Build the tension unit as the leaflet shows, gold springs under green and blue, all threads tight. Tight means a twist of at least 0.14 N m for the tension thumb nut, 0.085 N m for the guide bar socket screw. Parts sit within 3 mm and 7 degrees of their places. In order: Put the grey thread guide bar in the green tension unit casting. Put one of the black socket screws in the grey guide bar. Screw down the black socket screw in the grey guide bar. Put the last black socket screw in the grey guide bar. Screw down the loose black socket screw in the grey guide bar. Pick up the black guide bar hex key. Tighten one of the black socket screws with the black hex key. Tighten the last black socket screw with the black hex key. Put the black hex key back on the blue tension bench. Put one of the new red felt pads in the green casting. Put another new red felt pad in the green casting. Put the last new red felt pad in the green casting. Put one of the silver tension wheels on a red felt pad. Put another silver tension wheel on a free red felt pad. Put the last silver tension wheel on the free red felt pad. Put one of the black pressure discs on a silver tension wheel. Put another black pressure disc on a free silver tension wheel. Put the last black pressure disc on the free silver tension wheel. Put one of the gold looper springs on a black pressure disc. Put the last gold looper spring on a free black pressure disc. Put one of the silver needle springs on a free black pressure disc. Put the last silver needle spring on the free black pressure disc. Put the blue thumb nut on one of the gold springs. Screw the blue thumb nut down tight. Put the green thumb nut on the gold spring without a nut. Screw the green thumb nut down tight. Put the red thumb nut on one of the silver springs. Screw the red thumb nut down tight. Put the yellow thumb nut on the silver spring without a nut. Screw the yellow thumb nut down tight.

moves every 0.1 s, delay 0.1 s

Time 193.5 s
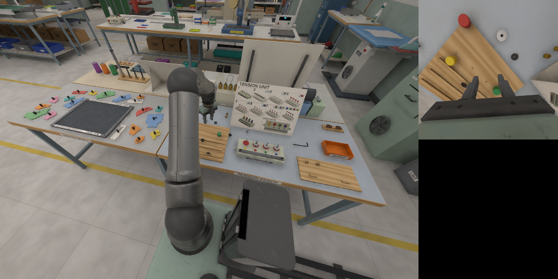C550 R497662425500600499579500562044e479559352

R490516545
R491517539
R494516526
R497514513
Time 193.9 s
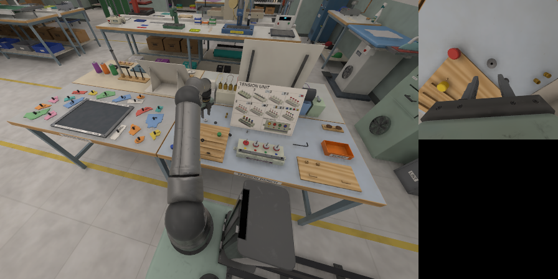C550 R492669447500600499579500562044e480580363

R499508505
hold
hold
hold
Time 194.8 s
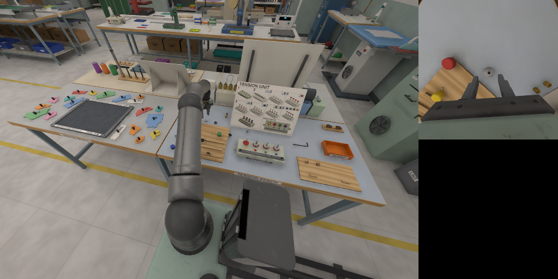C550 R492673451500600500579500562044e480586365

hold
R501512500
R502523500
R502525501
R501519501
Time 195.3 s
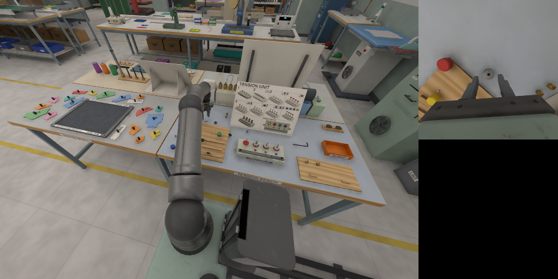C550 R492678450500600499579500562044e481589366

R500511500
R499504500
hold
R500500500501500500493
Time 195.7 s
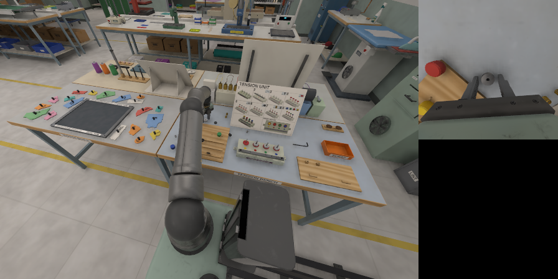C550 R492684451500600499579500562044e481593367

hold
R500500500500500500496
hold
hold
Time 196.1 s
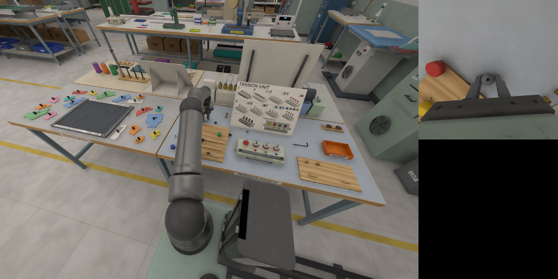C550 R492683451500600500579500562032e481592367

hold
R500500500500500500493
hold
R500500500500500500494
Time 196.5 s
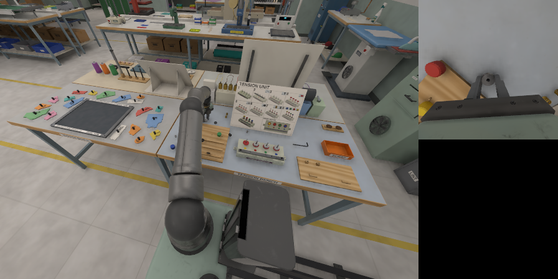C550 R492684451500600500579500562029e481592367

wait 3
R502490498
R506480494
R516474484500501500500
R526476474
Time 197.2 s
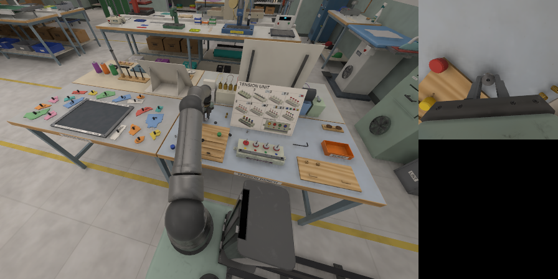C550 R493679450500600500579500562029e481588366

R533479468500502500500
R535483466499502500500
R535486465499502500500
R536487465499502500500
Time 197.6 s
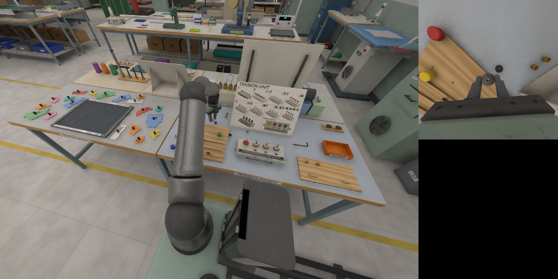C550 R506670436500600500580500560029e486570359

R536488464500502500500
R536489464500503500500
R536489464499503500500
R536490465499502500500
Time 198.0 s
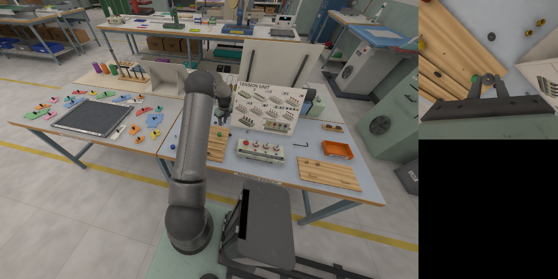C550 R522665420500600501582500557029e493557350

R537490465500502500500
R537490464500503500500
R536491464
R535492465499502500500
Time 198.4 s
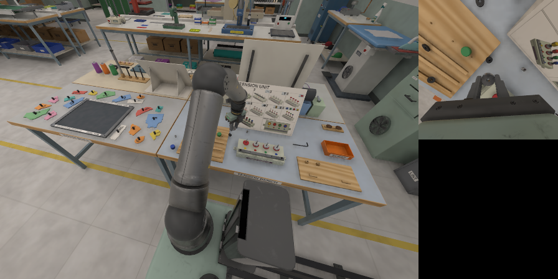C550 R538660405500600500584500554029e500549342

R533496468
R529500472500502500500
R519506481
R510509491
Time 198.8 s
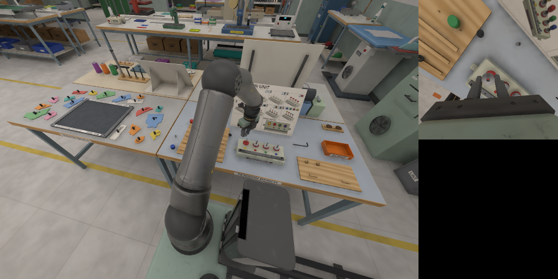C550 R551659392500600500586500552029e506545335

R504507497
hold
hold
hold
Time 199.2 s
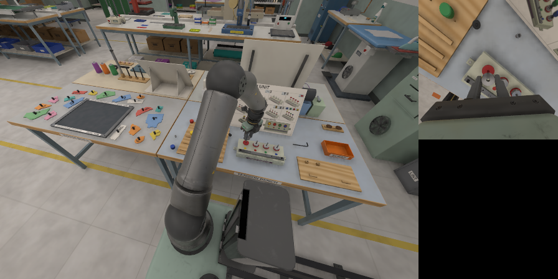C550 R555661388500600500586500551029e508546335

hold
R499501500
R499503500
R499505500
R500506500
R500506500
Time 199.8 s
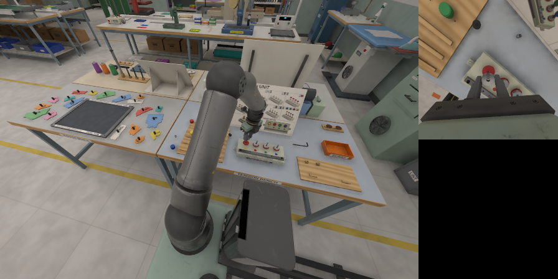C550 R555662388500600500586500551029e508546335

R500505500
R500505500
R500506500
R500506500
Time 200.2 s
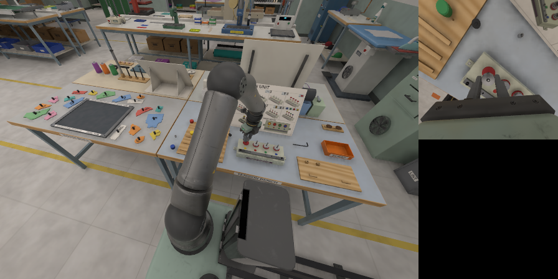C550 R555665388500600500586500551029e509547336

R500506500
R500505500
R500505500
R500505500
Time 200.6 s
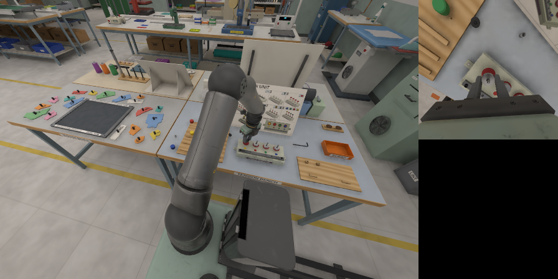C550 R555668388500600500586500551029e510549337

R500506500
R500506500
R500506500
R500505500
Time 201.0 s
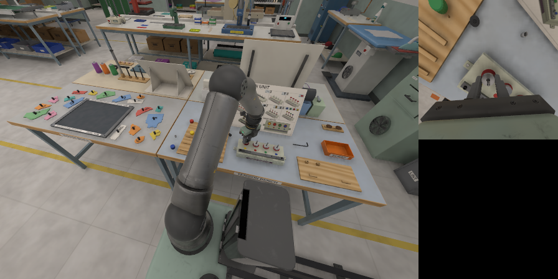C550 R555670388500600500586500551029e510550338

R500505500500500500514
R500503500500500500508
hold
hold
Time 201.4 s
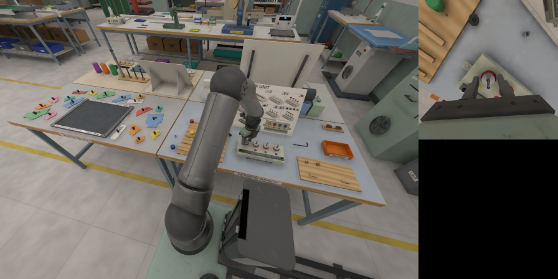C550 R555672388500600500586500551043e511551339

hold
hold
R500490500
R500480501500499500500
R498478502501494502500
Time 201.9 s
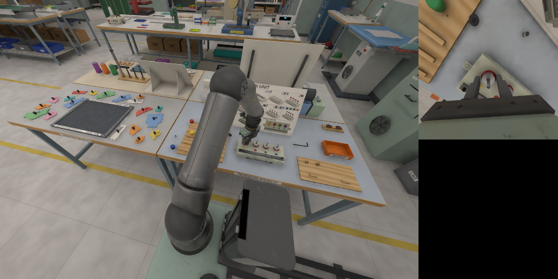C550 R555670388500600500586500551037e510550338

R496483505501488504500
R493489510501486505500
R488494516502485506500
R485499521503485506500
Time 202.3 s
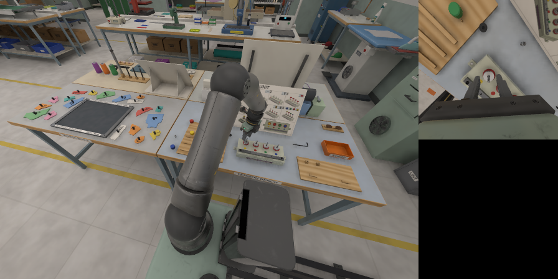C550 R553663390495600501578503563037e511547335

R484504524503484505500
R483508525503484505500
R483509525504485505500
R483510524504486505500
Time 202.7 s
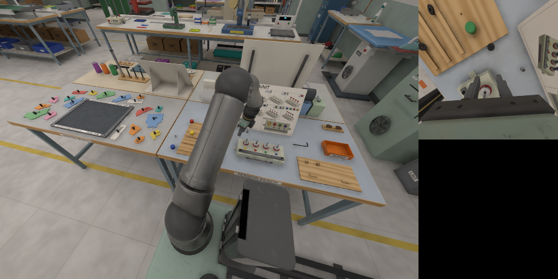C550 R546664400486599503560506580037e515552338

R484511522504485505500
R488512517505485505500
R491512511505486504500
R493511507505487504500
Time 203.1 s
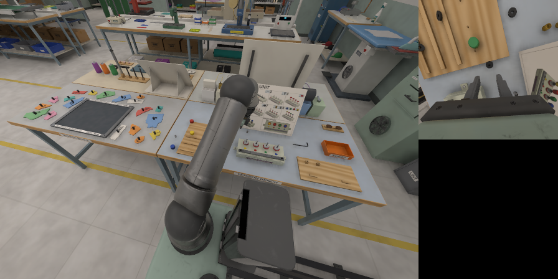C550 R540669410478597505540504592037e519558342

R495509504504489503500
R499505501503494502500
hold
hold
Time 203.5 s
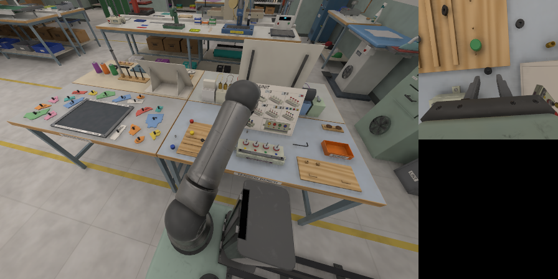C550 R538672412473596507525500597037e523562342

hold
R499505501501500506500
R497512501502501511500
R496518501503501511500
